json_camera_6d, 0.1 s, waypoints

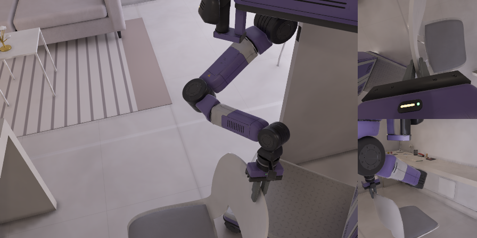R 274 272 1138, -6 84 54, -99 3 -16, 14. Camera 1823, -7 -71 -70
{"arm": {"position": [0.274, 0.272, 1.138], "rotation": [0.150, 0.540, -0.828, -0.987, 0.031, -0.158], "gripper": 0.014}}

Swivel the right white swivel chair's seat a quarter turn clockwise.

{"arm": {"position": [0.276, 0.274, 1.140], "rotation": [0.154, 0.537, -0.829, -0.986, 0.032, -0.162], "gripper": 0.033}}
